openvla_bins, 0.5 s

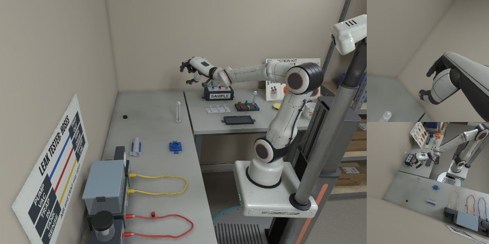R 12 -268 1440, -51 26 82, -46 -89 0, 34, tips 22 28 176, 21 104 178, 9 62 105, -14 57 94, -30 55 85. Base. Camera 863, 2 -83 -55

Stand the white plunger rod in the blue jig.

117 140 131 171 96 78 64 128 128 128 128 128 128 128 128 128 128 128 128 128 128 128 128 128 128
